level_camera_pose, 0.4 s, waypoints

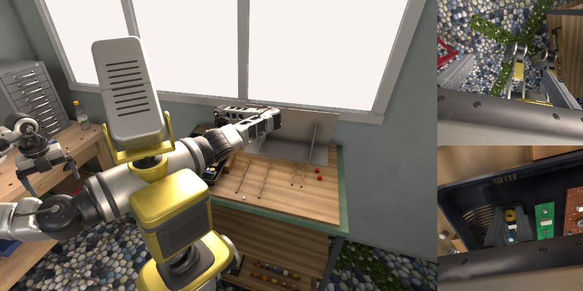R -16 715 1047, 0 100 0, -34 0 -94, 18. L -540 490 556, 0 100 0, 80 0 61, 110. Base. Camera 768, -3 56 83, 100 5 0
R496679512500600500466500406018 L365622389500600500580500561110 B500500500

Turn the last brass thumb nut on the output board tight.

R496678512500600500466500406033
